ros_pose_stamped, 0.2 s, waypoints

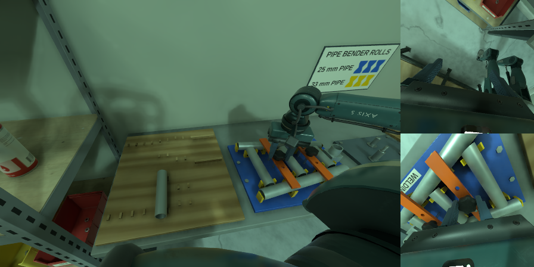R 326 -426 79, 0 -1 -100, 63 78 0, 39. L 201 421 175, 0 0 -100, 8 -100 0, 110. Base. Head -24 40. Camera 107 -34 479, 70 -31 -64, -41 -91 0
right_pose: {position: {x: 0.3261, y: -0.4261, z: 0.0791}, orientation: {x: 0.333, y: 0.943, z: -0.003, w: 0.002}}
right_gripper: {position: 0.0390}
left_pose: {position: {x: 0.2007, y: 0.4211, z: 0.1751}, orientation: {x: -0.999, y: -0.041, z: 0.000, w: 0.002}}
left_gripper: {position: 0.1100}
base: {forward: 0.0000, left: 0.0000, turn_left: 0.000}
head: {pan: -0.417, tilt: 0.698}

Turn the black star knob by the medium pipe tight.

right_pose: {position: {x: 0.3268, y: -0.4259, z: 0.0793}, orientation: {x: 0.518, y: 0.855, z: 0.001, w: 0.002}}
right_gripper: {position: 0.0308}
left_pose: {position: {x: 0.2002, y: 0.4201, z: 0.1754}, orientation: {x: -0.999, y: -0.041, z: 0.000, w: 0.002}}
base: {forward: -0.0004, left: 0.0001, turn_left: 0.000}
head: {pan: -0.404, tilt: 0.699}
